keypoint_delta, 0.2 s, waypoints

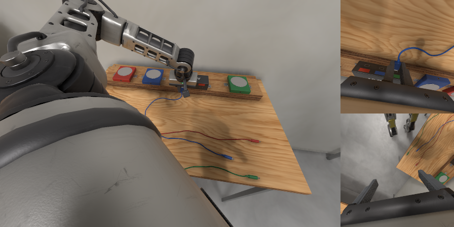R 354 32 19, 0 100 0, -60 0 80, 110. L 58 426 481, 6 93 37, -99 0 15, 16. Base. Head 53 52. Camera 509, 0 79 62, 100 0 0

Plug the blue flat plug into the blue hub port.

R500500500 L514502499515500498484500503 B500500500
